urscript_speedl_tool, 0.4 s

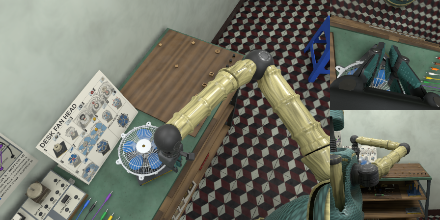R -75 1017 372, 0 100 -1, -57 0 -82, 12. Base. Camera 1201, -9 85 52, 99 11 0

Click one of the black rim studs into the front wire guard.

speedl(in_tool([-0.021, 0.003, 0.011, 0.01, -0.02, 0.00]), a=5)
rq_move(255)
set_base([0.000, 0.000, 0.000])
